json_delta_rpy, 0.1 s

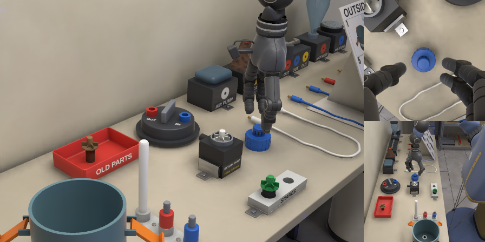R 550 -17 77, 0 0 -100, 76 -65 0, 61, tips 0 -43 176, 15 39 177, -15 40 178. Camera -43 921 616, 58 -67 -46, -74 -67 4

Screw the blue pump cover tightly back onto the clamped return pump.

{"arm": {"position": {"x": 0.0, "y": 0.5, "z": -10.9}}}
